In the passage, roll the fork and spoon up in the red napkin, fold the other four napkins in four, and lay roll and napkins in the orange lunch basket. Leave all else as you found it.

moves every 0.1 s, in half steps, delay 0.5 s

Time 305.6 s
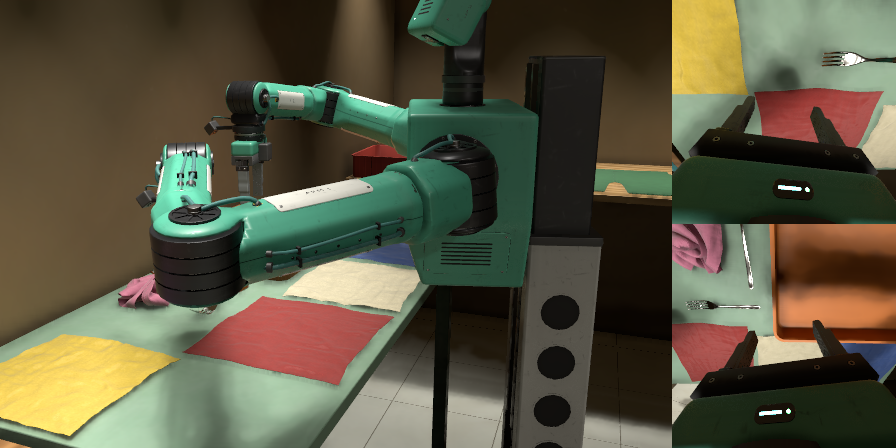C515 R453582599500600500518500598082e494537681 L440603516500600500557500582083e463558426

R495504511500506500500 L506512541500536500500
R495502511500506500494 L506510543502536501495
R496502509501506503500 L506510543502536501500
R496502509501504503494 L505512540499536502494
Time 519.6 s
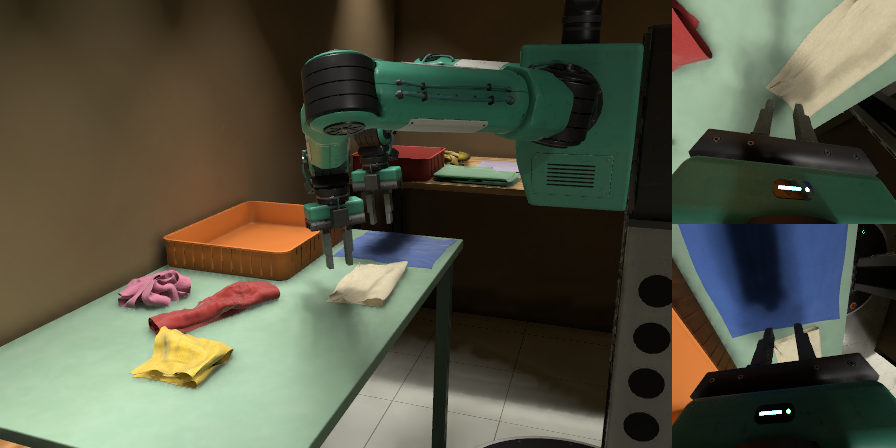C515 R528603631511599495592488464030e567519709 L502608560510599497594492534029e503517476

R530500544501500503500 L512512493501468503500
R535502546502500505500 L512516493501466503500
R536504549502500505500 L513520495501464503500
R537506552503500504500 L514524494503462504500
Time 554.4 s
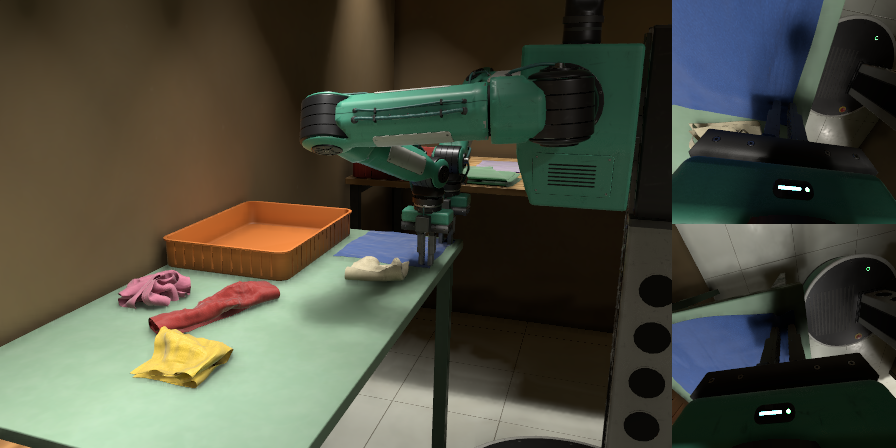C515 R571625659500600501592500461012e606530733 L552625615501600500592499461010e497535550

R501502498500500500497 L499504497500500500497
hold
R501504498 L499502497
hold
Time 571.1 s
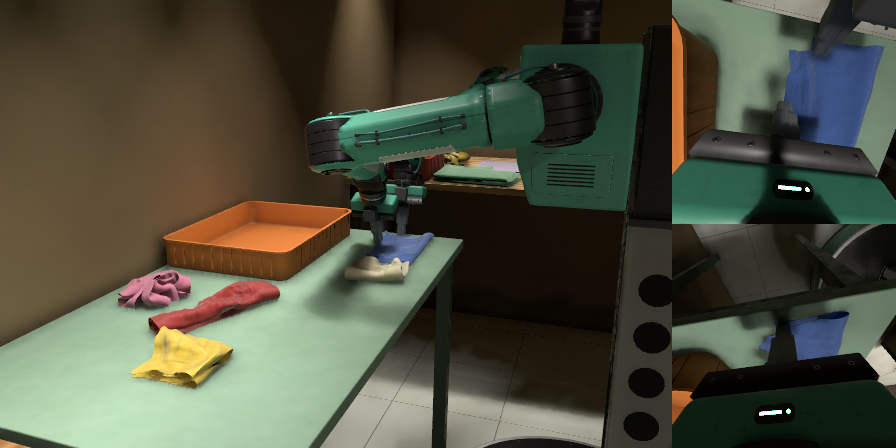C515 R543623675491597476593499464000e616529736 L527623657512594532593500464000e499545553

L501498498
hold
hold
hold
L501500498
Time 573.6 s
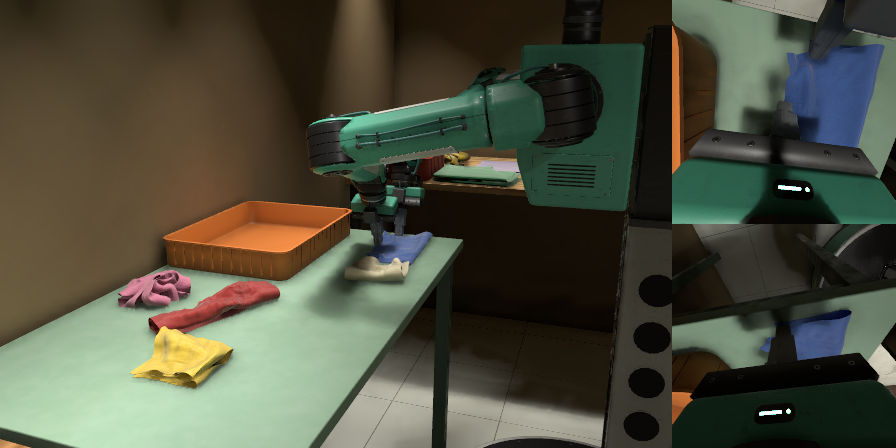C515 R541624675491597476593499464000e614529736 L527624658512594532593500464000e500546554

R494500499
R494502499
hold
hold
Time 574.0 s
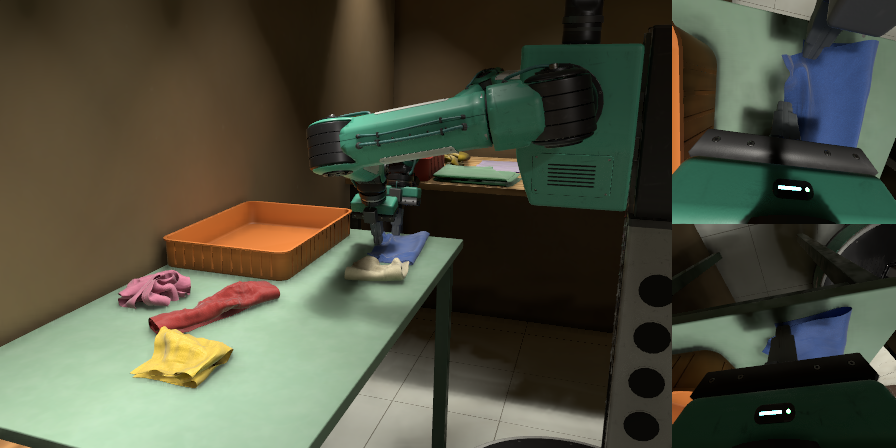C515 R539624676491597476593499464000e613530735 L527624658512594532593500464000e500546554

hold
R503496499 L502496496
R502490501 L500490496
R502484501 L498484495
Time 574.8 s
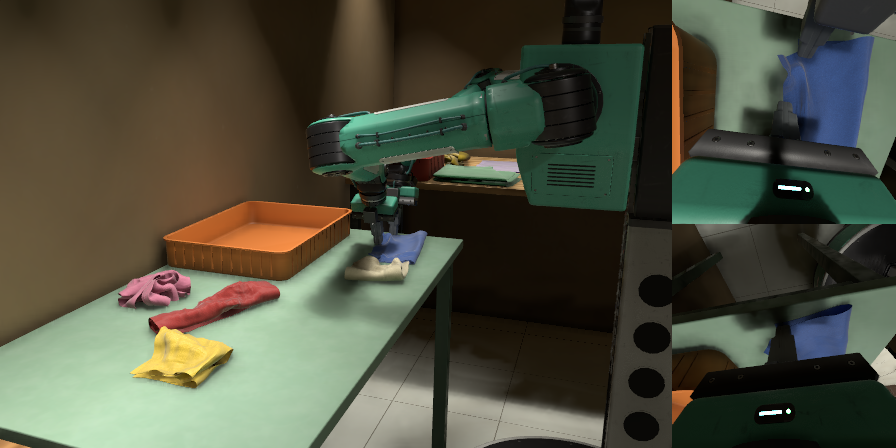C515 R538624676492597476593499464000e612530735 L527624658513594532593500464000e500546554

R503484499504492502500 L498484486497492496500
R501484498503488504500 L500484482496486496500
R501484498504482504510 L500484478493482496510
R500484500506476505508 L502486474493478496508
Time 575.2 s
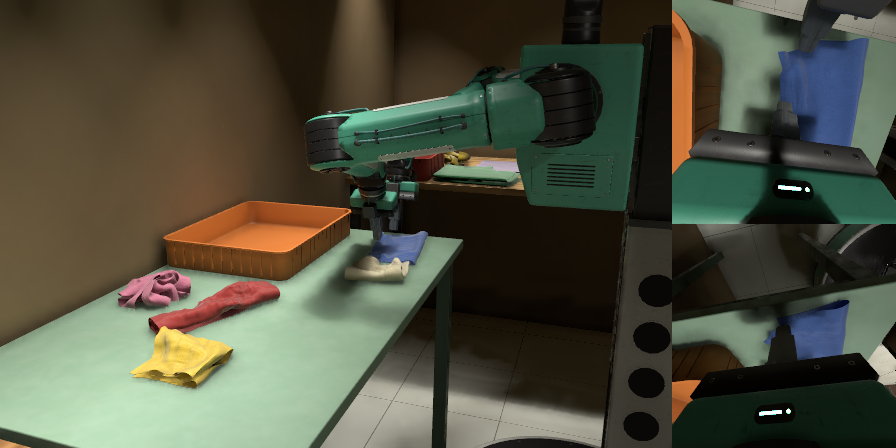C515 R538620677491597476593500464000e614528736 L526620657512594532593500464000e499544552

R500484500507474504500 L501486471492474494500
R500484500507472504500 L502486470490472493500e495484488
R500486500506468505507 L500486469490468493507
R500486500508466506500e490488497 L500486469489466495500e497494492
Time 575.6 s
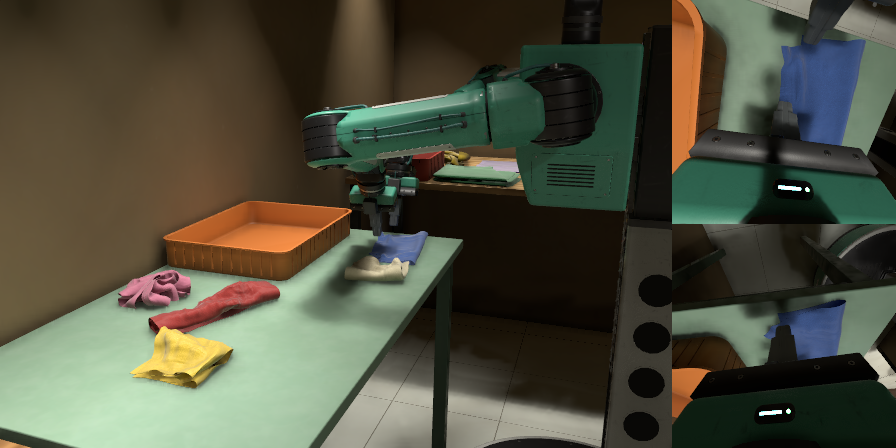C515 R538617677491597477596502471000e615527736 L526617654512595530596497471000e498542550

R500486500509466504500 L500486469489466495500e496490489
R500486500509464504500 L502488470489466495500e496488489
R501490498507464504506 L500490469489466495506e496490489
R501490498507466504500 L500490473491466496500e497492492
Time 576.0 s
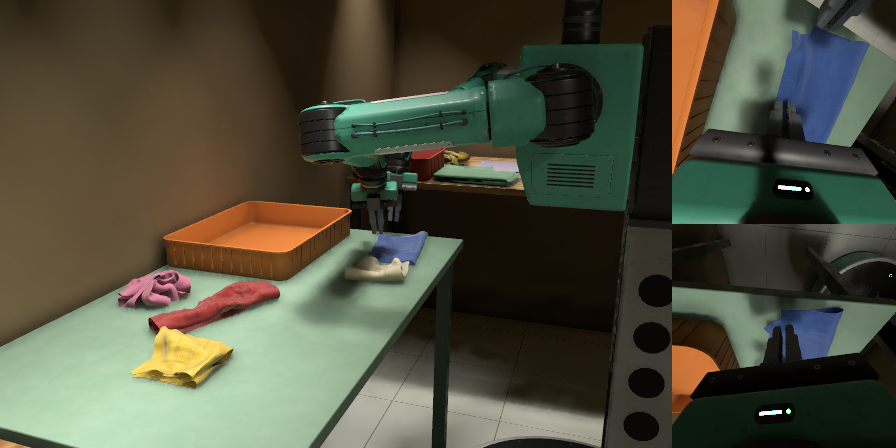C515 R538615678492598480599505488006e614526736 L526615649511596527599492488006e497539547

R500490500507468504500 L499490475491468496500e497492492
R500490500507470504500 L500492478492470498500e498492495
R499494497508472502504 L499494479492472498504e498492495
R499494497506472501500 L498494481492472498500
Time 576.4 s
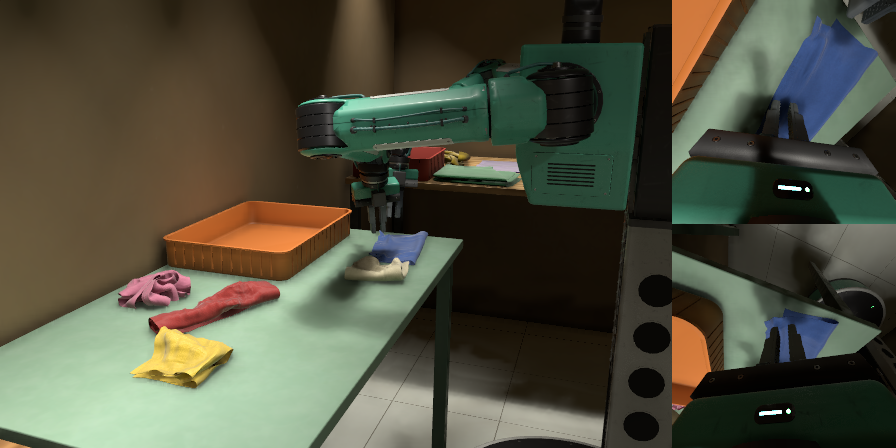C515 R538612678493598484598509518019e613523735 L525612642508598521598488518019e496536545

R498494495506470501500 L496494480492470498500
R499494493506468501500 L496494480492468498500
R497494492508468502504 L496494480492466498504
R495494491508468502500 L497494483492468498500
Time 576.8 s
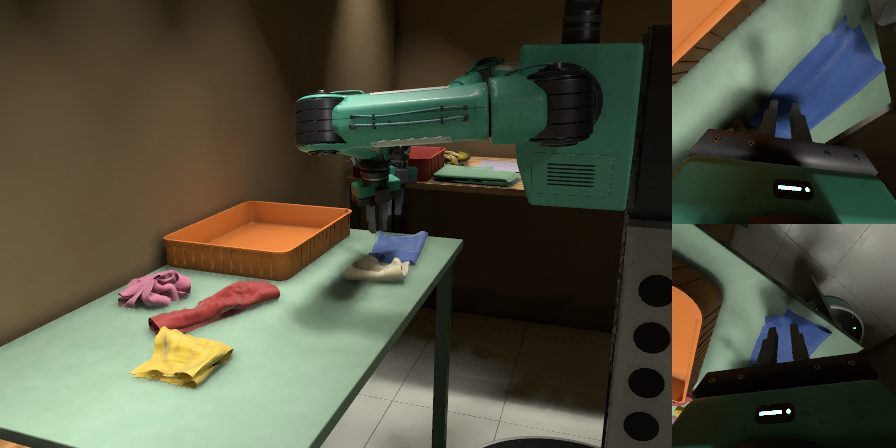C515 R538610679495599487591510541023e611522735 L525611637506599516590488541023e495534543

R496494489506468501500 L497494483494468499500
R496494489507468499500 L497496483493468501500
R496494489507468499500 L497496483493468501500e500488504
R496496489505470498500e479492492 L499496484493472501500e501492503
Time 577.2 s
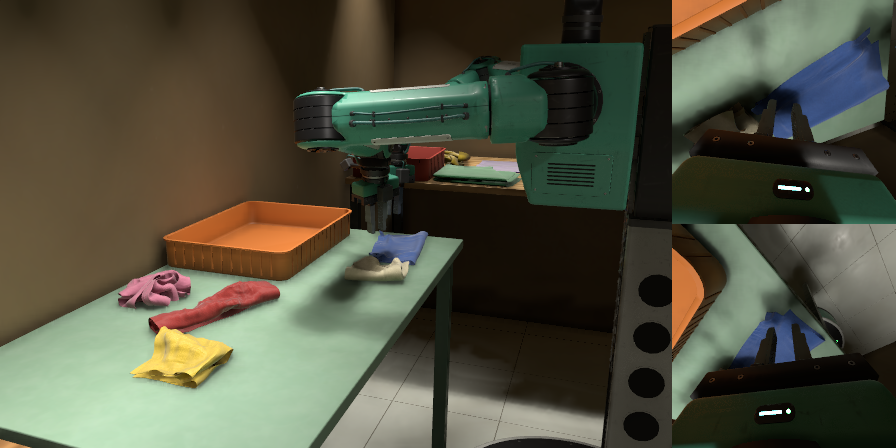C515 R537610678496600491579508561027e609521734 L524610633504599511578490562027e495533542

R498496490504472500505e478490491 L498494486495474502505e498498499
R498494490504476500500 L497496487495476502500e500500500
R498496490504478500500 L497496487495478502500e500498500
R497496492503482499500 L500496491497482501500e500498500
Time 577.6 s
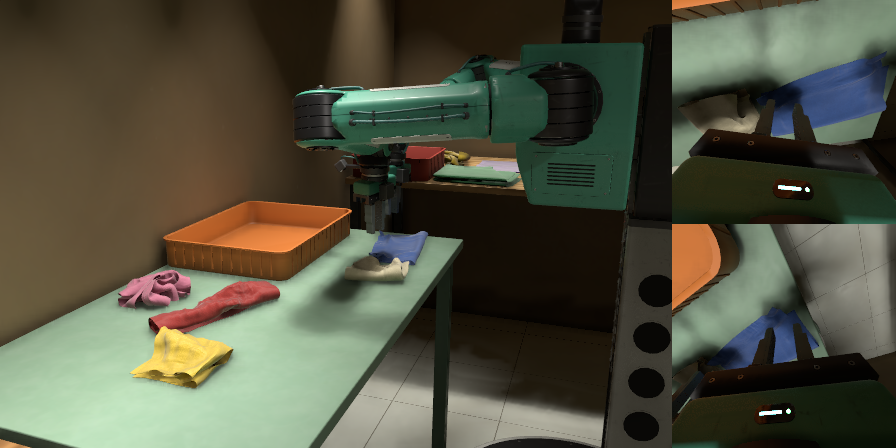C515 R536609676498600496561505579027e605520733 L523609630503600506561494579027e495532541

R499498493503486499500 L500498491497486501500e499496497
R500498496503492499500 L501498494497492501500
L502498496500496500500
hold
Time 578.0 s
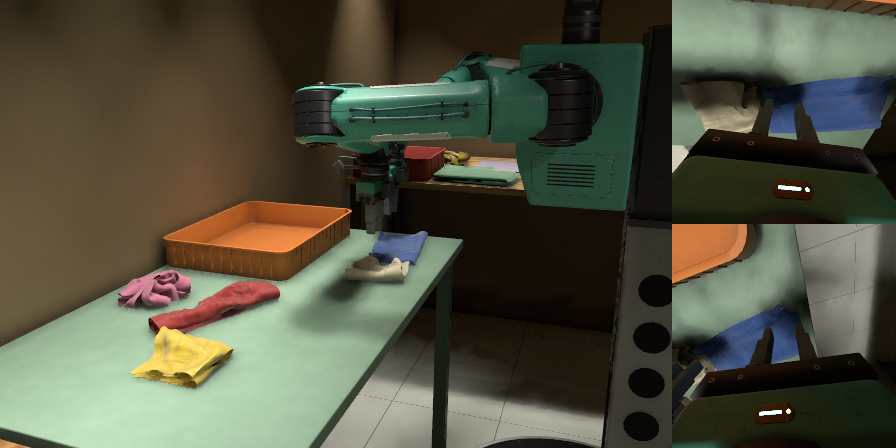C515 R535608675499600499544502590032e601518731 L522608628501600501544498590032e494530541

hold
R498510495500498500500 L500510496500498500500
R496524494500494500500 L499524493500496500500
R494534495500490500500 L498536490500494500500
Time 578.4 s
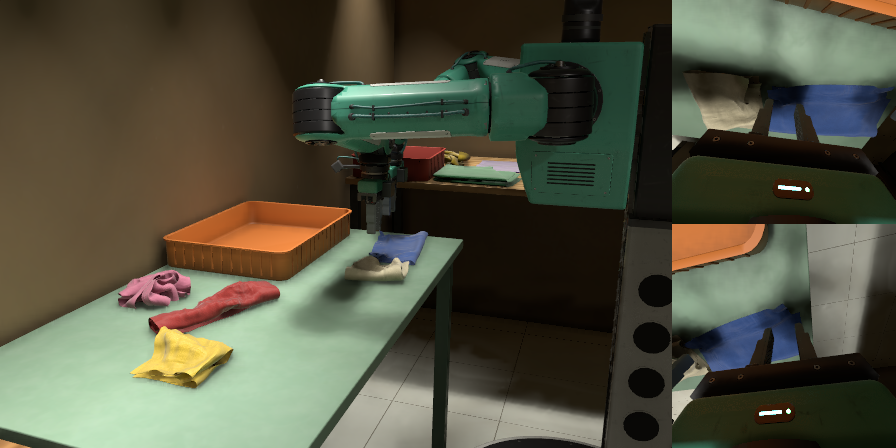C515 R535608674500600500536500593032e599517730 L522608626500600500536500593032e494529542

R492538494500488500500 L496540489500492500500
R492538494500488500500 L498540490499492502500
R493538492500490500496 L498538490499492502496
R495532493502492501500 L500532491500494500500
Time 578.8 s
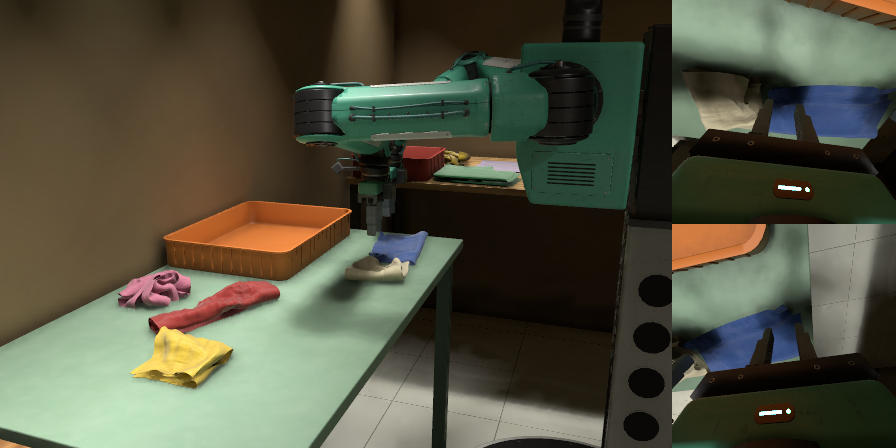C515 R534610674500600500535500594032e598518730 L522610626500600500535500594032e494530541

R496524494502492501500 L497524492502496501500
R497510496 L500512496e500504500
L502504496
hold
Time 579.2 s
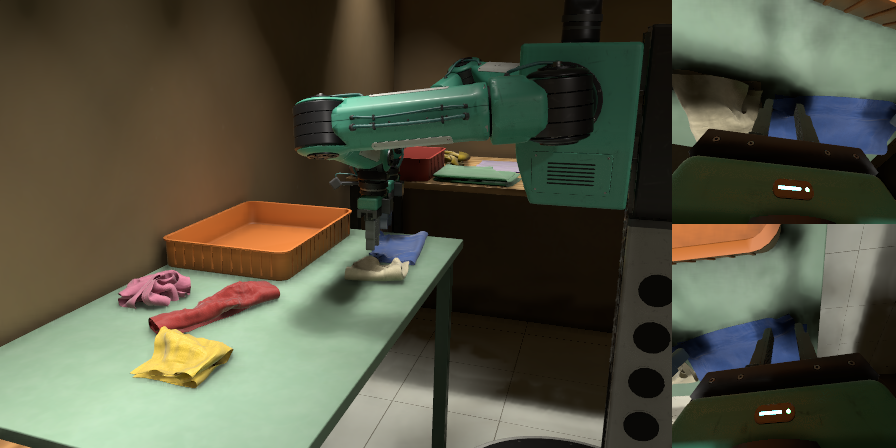C515 R532618673500600500527500596032e594522729 L521619624500600499530501596031e495535541

hold
hold
L501498498
hold
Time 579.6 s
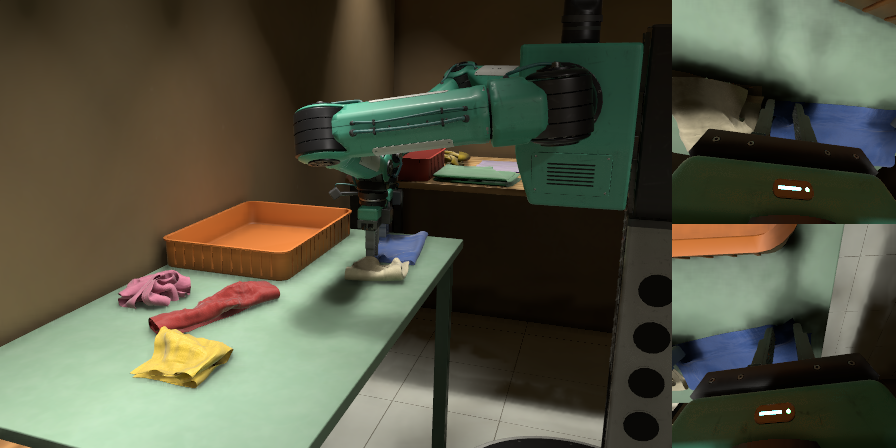C515 R531623672500600501523500597028e592525728 L521623623500600500527500596028e495538540

hold
R502500496 L503500499
R501504494 L506502501
R501506494 L506504501
R500504496 L504506500
R501504498 L501506498
R501504498 L501506498
R501504498 L501506498
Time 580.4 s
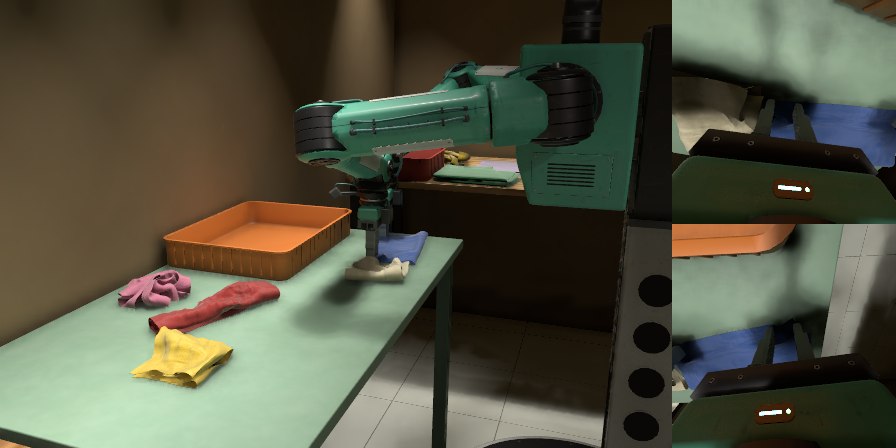C515 R531623672500600500523500597028e592525728 L521623623500600500527501596028e495538540

R501504498
R501506498
R501506498501500498500
R501506498501500498496 L501506498500498500496
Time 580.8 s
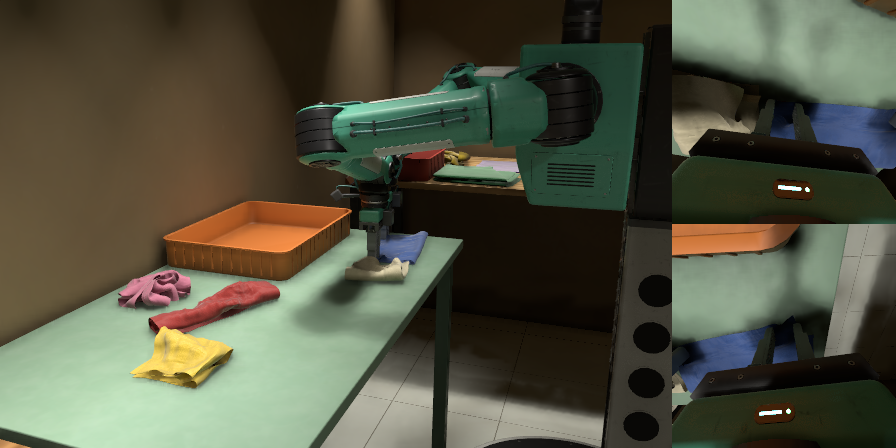C515 R531624671500600500523500597028e591526727 L522625624500600499527501596028e495539541

R500504496 L502506501
R501504494502500501496 L503506504498500499496
R500504491 L502504505
R499504493500500500496 L502504505500500500496
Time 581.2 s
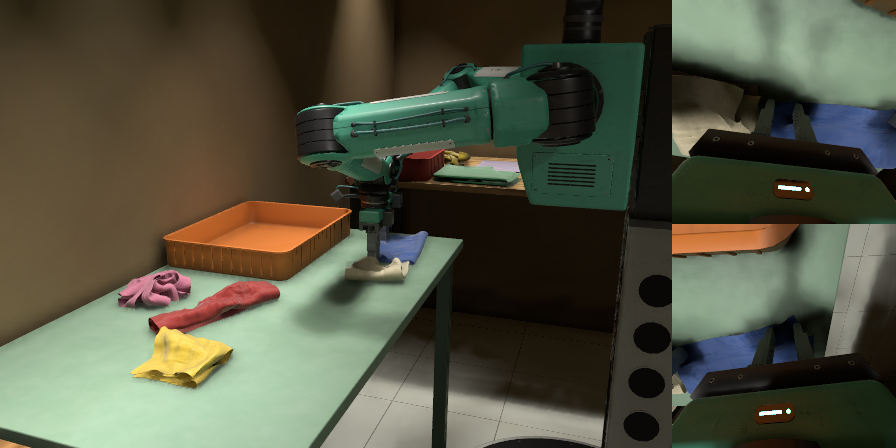C515 R531625671500600500523500597028e591526727 L522625624500600500527500596028e495539541

R500504491 L503504504
R502504492500500500496 L503506504500500500496
R500504491 L504504506
R501504494502500501497 L504504504500500500496
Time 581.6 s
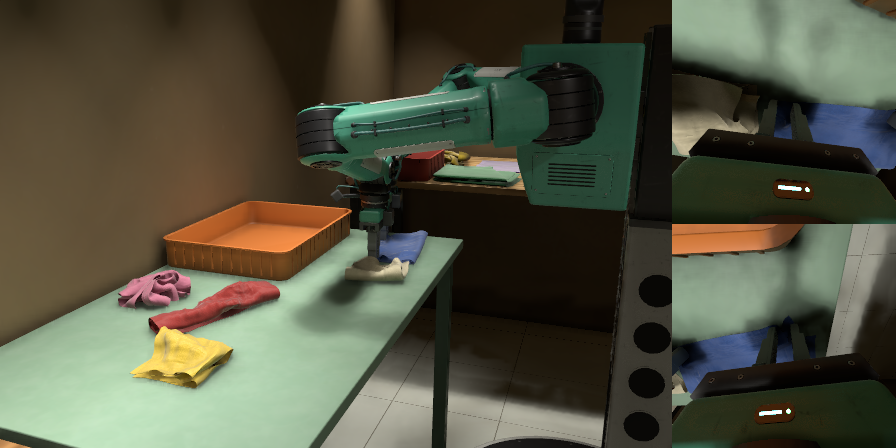C515 R531625671500600500523500597020e590526727 L522625625500600500527500596020e495540542

R501504494
R502504496501500498497 L502504501500500500497
hold
R501504498500500500500 L501506498500500500497
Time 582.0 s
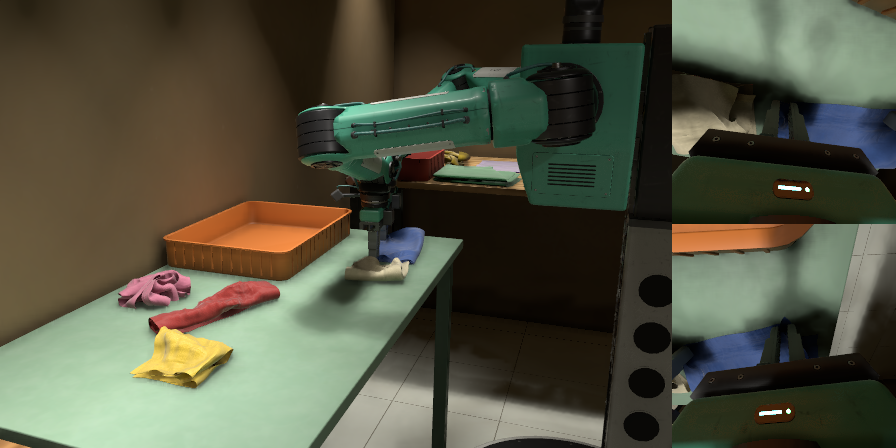C515 R531625669500600500523500597012e589527726 L522625626500600499527501596013e496540543

hold
R503504499500500500497 L502504496
hold
hold
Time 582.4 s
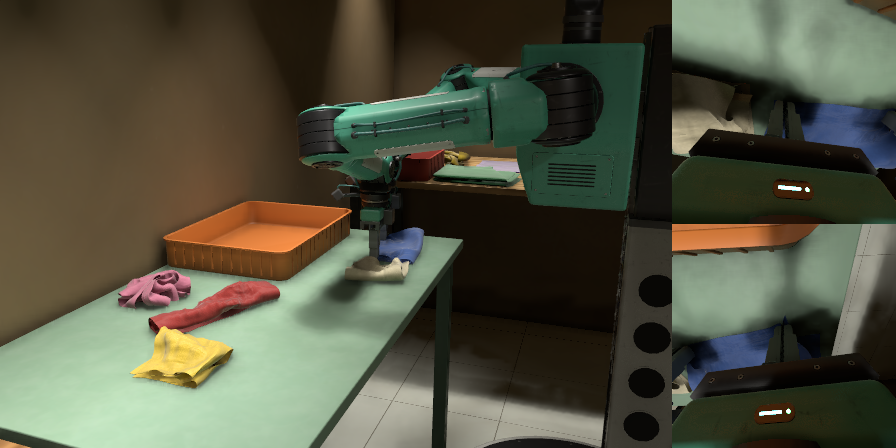C515 R530625669500600501523499597002e588527726 L522625627500600499527501596005e496540544

R501504498500500500505 L501504498500500500505
hold
hold
hold
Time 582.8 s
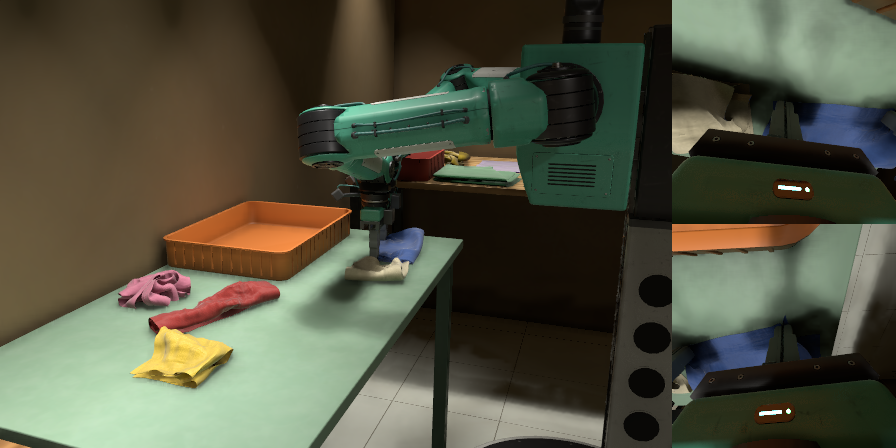C515 R530625669500600500523500597002e588527726 L522625627500600499527501596001e496540544

L502506496
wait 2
R511486496502502501500 L509486495502500501500
R521466495 L514468494
R524454492500502500500 L519456494
R529452492 L526454493
R531454491 L529458492
R532458489500500500500 L529460492
R535460488 L531462491
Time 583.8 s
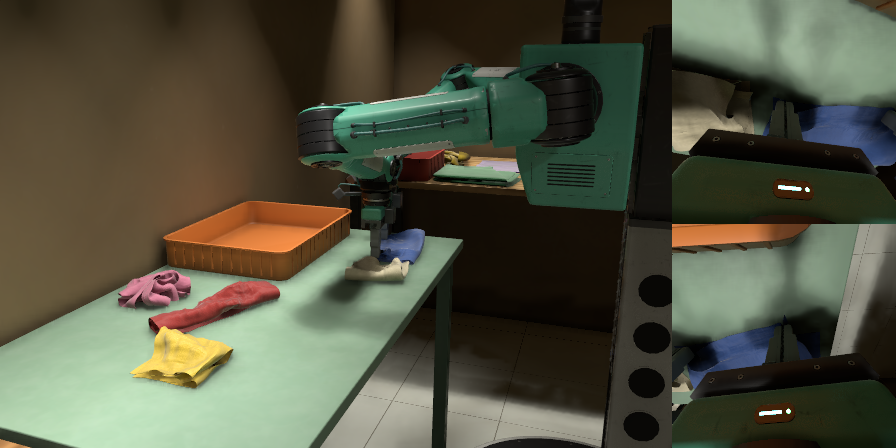C515 R532623668500600501524499597002e589526726 L523623627500600500527500596001e496540543

R537464489 L534464490e498476504
R539470488e519482507 L537470489
R542476487 L538476490
R546480487 L542480487
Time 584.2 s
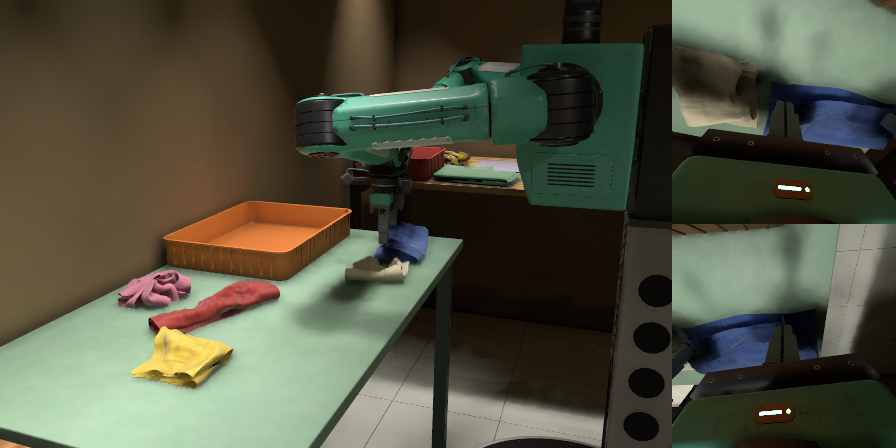C515 R538613667500600501525500597002e594522729 L528614625500600500527500596001e495535543

R552486485499500497500 L548484484
R554486485500500496500 L552484485
R555486483500500496500 L552486485
R547488485499500497500 L545488486
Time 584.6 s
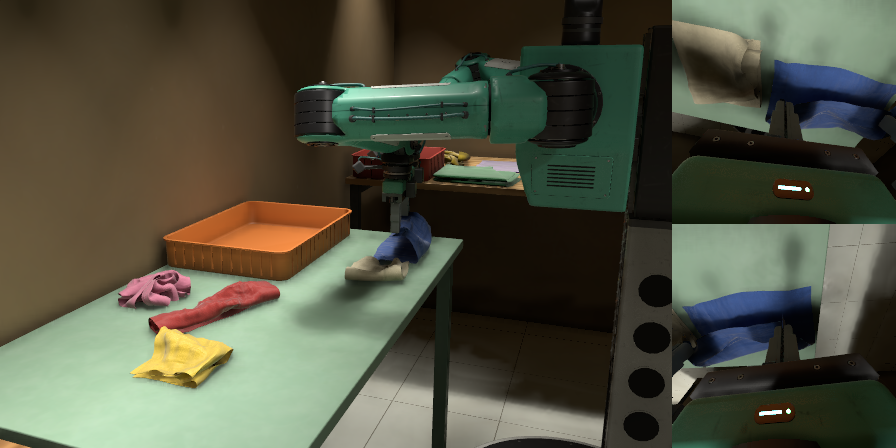C515 R545606665500600500525500597002e600518731 L536607624500600500527500596001e495530543

R537492489499500497500 L534492490
R521496493499500497500 L519496494
hold
hold
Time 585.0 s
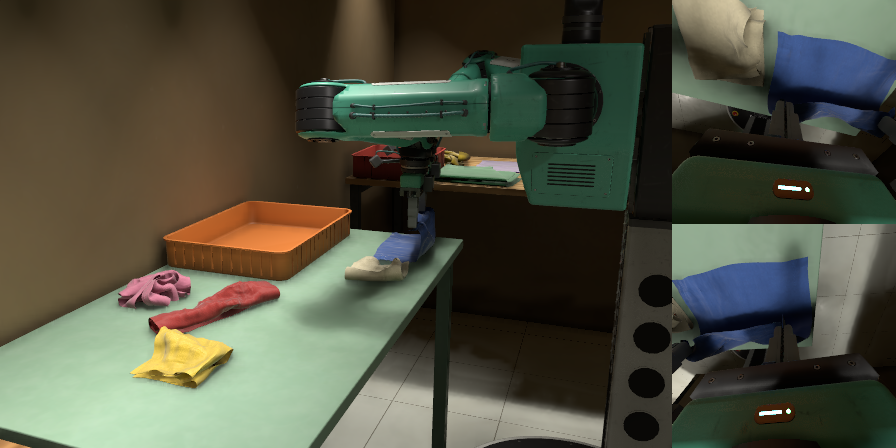C515 R556603662501600500525499597002e605517733 L546604621500600500527500596001e495529546

hold
hold
R490502502501500503500 L488502501
R475506505 L473506505
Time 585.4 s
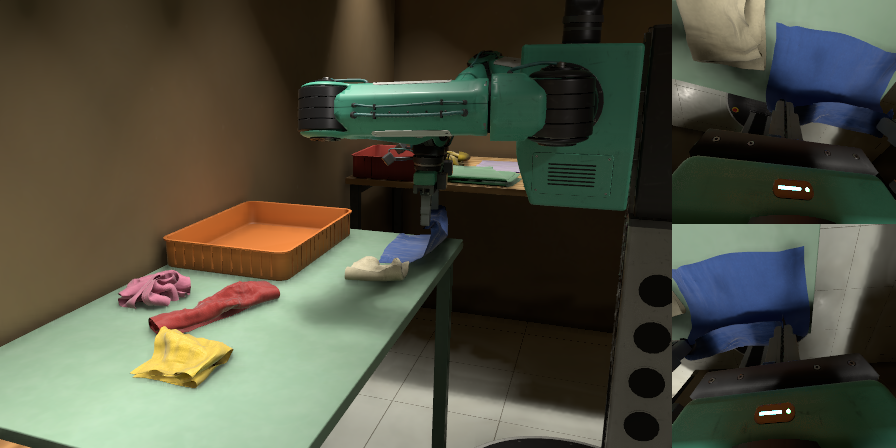C515 R563602660503600499525500597002e608517734 L552602619500600500527500596001e496529548

R465508507501500503500e481498493 L462508504
R465510507502500505500e483498494 L460510505
R467512508e485504495 L462512506502498501500
R470514507e481506493 L466516506
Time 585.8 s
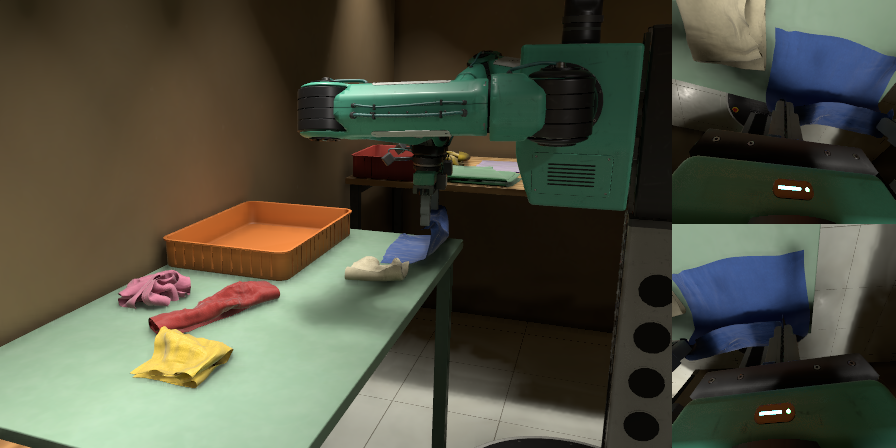C515 R563602660503600499525500597002e608517734 L551602619500600500527500596001e496529548

R471520506 L469520505
R472524506 L471522506
R475528505 L473526505
R478530505 L476530504
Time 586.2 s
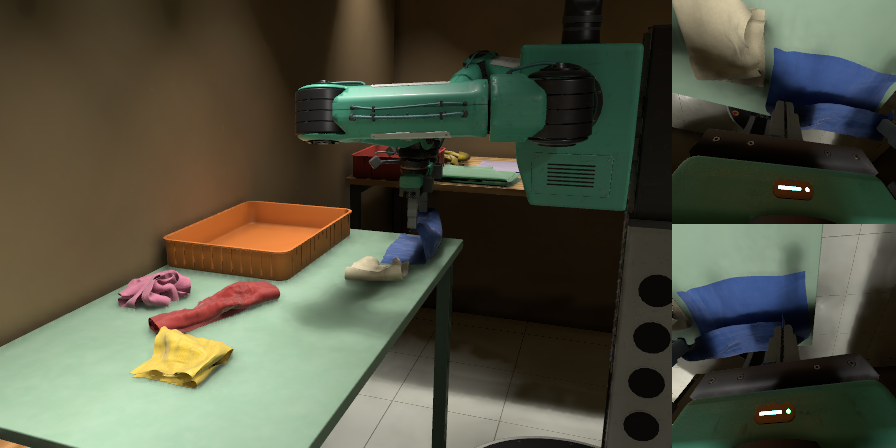C515 R555604662500600500525500597002e606517733 L543605621500600500527500596001e495530545

R479532503 L479534503
R479534503 L479534503e502514501
R483534503 L481534502
R487528503 L487530500
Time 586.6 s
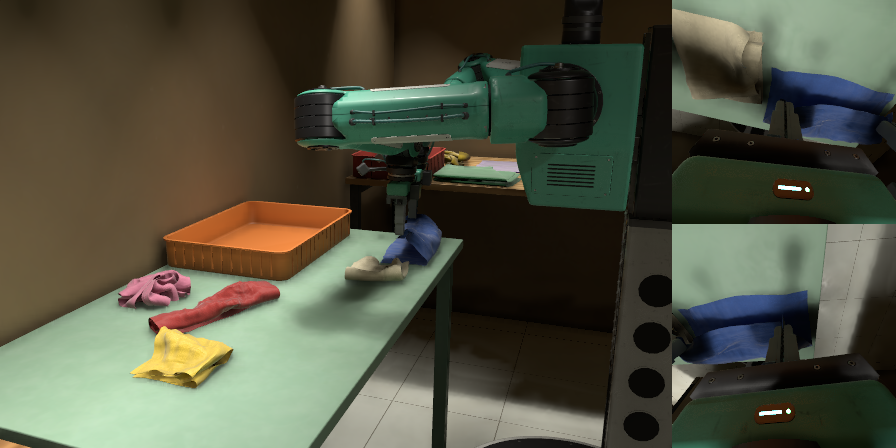C515 R549609664500600500525500597002e602519732 L536609623500600500526500597001e495532543

R493516501 L494518499
R498504499
hold
hold
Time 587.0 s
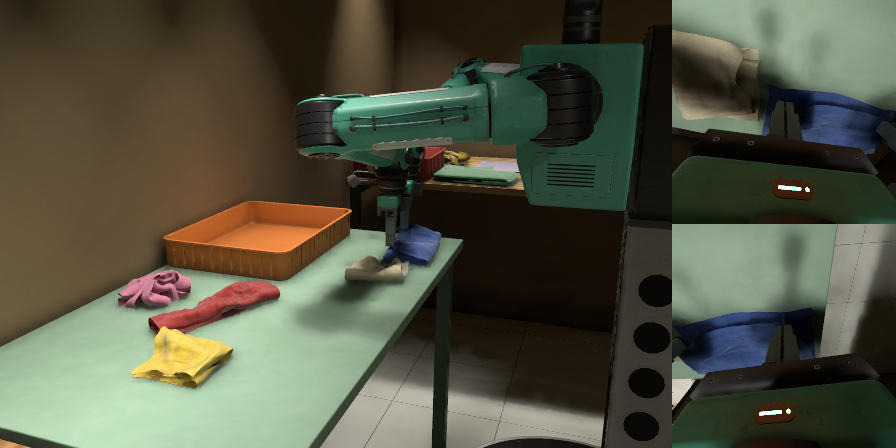C515 R544617666500600500525500597002e598523730 L531617624500600500526500597001e495536543

hold
R501504498 L499504497
R501512498 L500512496
R501516498 L500514496498502499500
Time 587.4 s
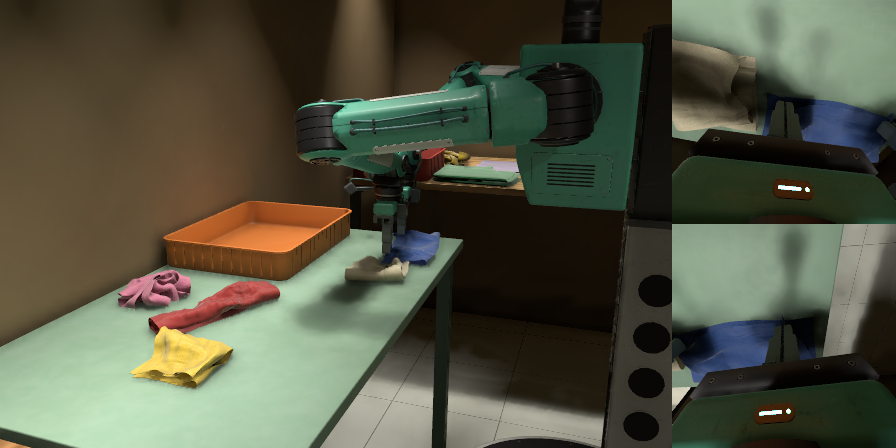C515 R543620666500600500525500597002e596525730 L530620624500600500526500597001e495538543

R501512498 L500512496
R503506499 L500506496
hold
hold
hold
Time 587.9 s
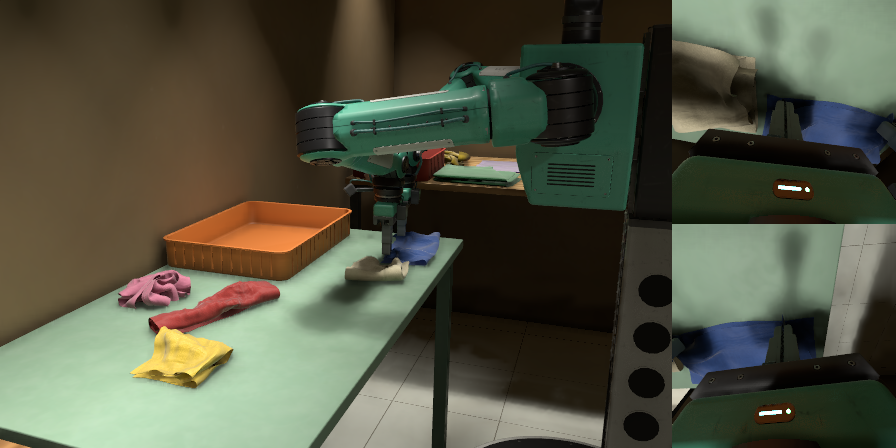C515 R543622666500600500525500597002e596526730 L530622624500600500526500597001e495539543

R502498501500500500510 L500498496501500498510
R503498504500500500515 L499498493501500498513
R504498506 L500500491
R503498508500500500511 L500500491502500501510
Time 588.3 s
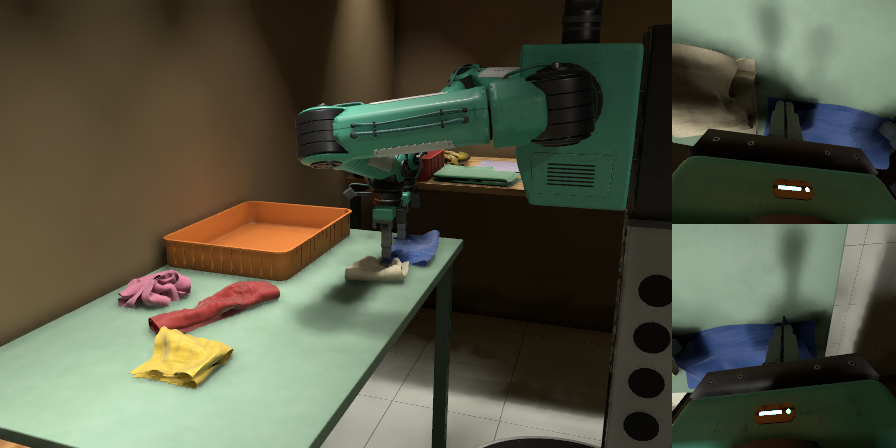C515 R543624666500600500525500597002e596527729 L529623624500600500527500596001e496540543

R503498508 L497498492
R504498506 L497498492
R503498504 L497498492
R502496501 L500496491
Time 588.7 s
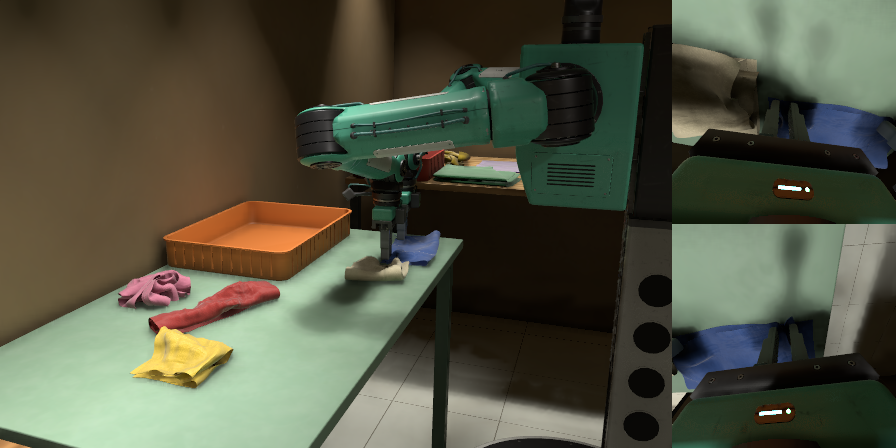C515 R543624667500600500525500597017e596527730 L529623623501600500527500596014e495540542

R500486500 L499488493
R501478498 L501480494
R503470499 L501472494
R503468499e505480503 L499466493
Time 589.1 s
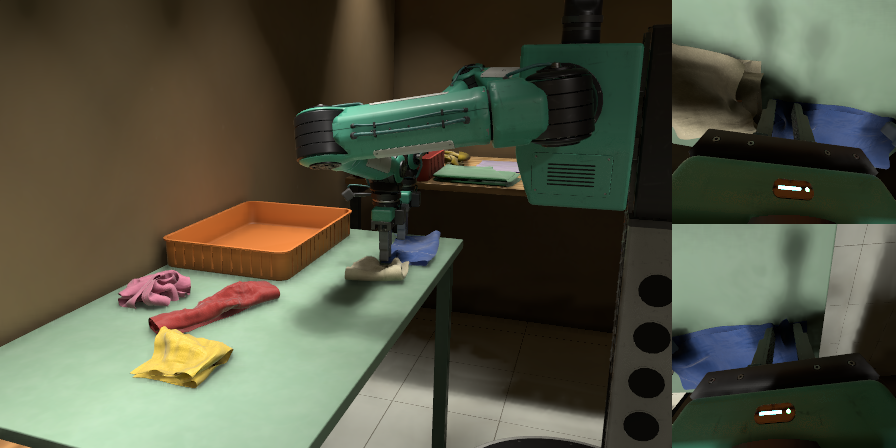C515 R543624669500600500525500597028e598527731 L529624622501600501527499596024e495540540

R500468500 L489460490
R498472504500500500506 L478458487500502500506
R497472510 L466454483e495468475
R498474513 L459452484500502500500e494466471
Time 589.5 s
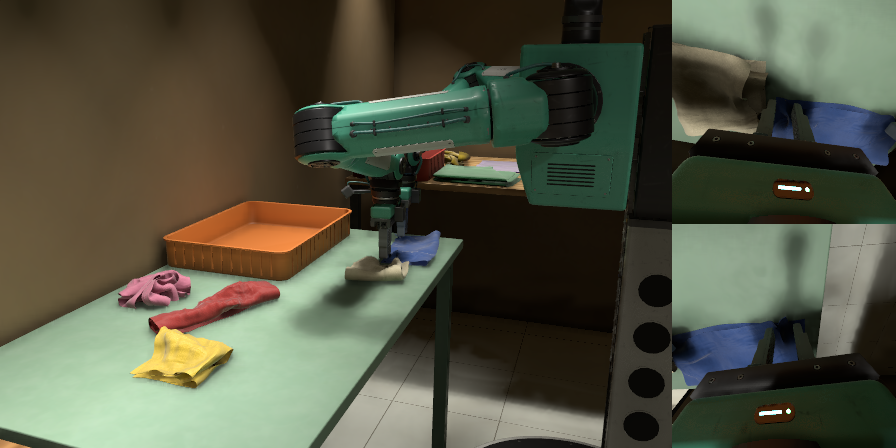C515 R543621669500600500525500597028e599525731 L528621621500600501527499596024e495539539

R498478513 L461458485500504500500e496472476
R497482510 L469468487
L482480491
R500494500
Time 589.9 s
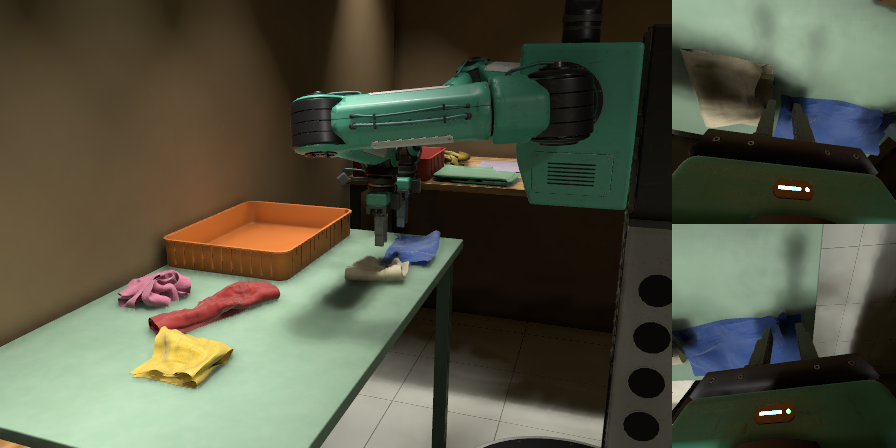C515 R543615670500600500525500597034e601522732 L526614619501600501527499596024e494534536

hold
hold
R502510492500500500496
R501522485
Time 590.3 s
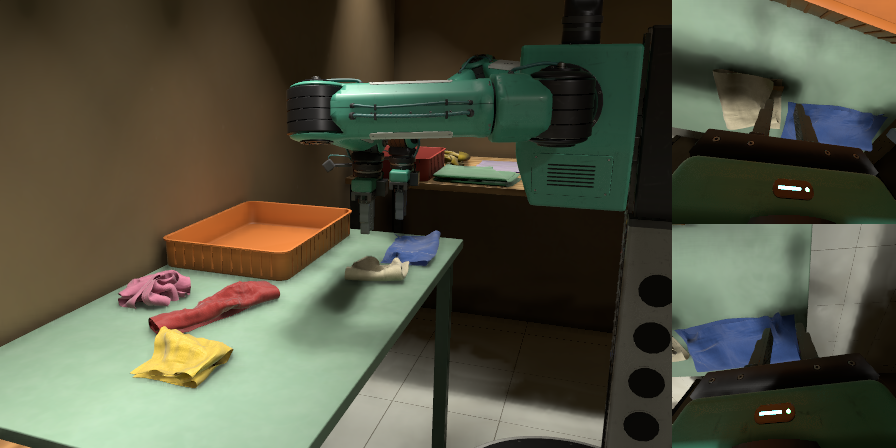C515 R542610673500600500525500597034e604520733 L517605616501600500529499596030e493528530

R500528482502500501496
R501530480
R502528483500500500496
R501520485
R500510491500500500496
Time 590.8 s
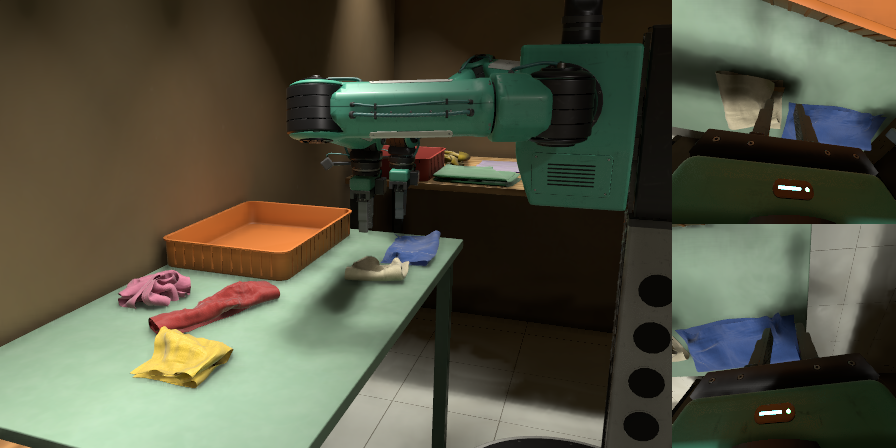C515 R543611673500600500525500597030e604520733 L517604616501600500529499596030e493527529

hold
hold
hold
R499504497e491500496
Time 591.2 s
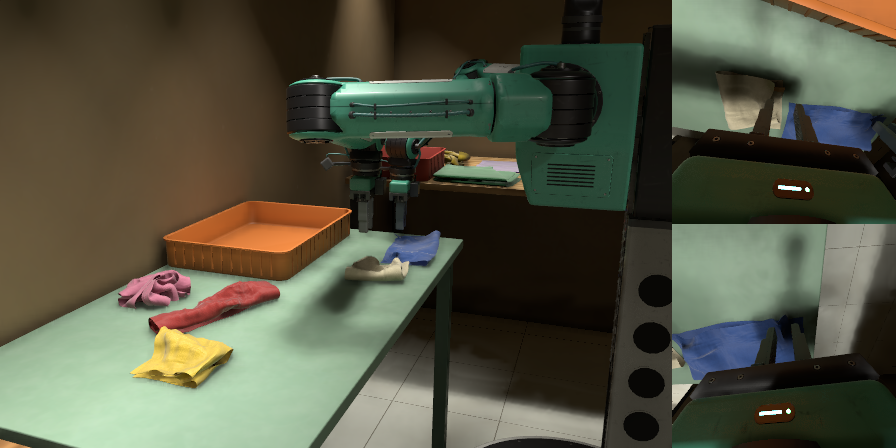C515 R542618670500600500525500597022e599524731 L517604616501600500529500596030e493527529

R497510496500500500496e486502493
R496514496 L501498498
R494514495
R495514497
R495510497
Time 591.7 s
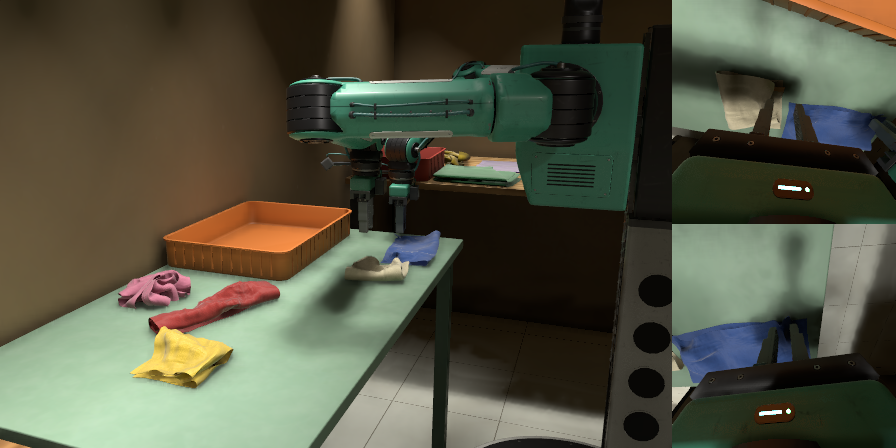C515 R542619669500600500525500597018e598525731 L517604616501600500529500596030e493527529

hold
R499500497501500503497
R501498498
R503498499500500500500
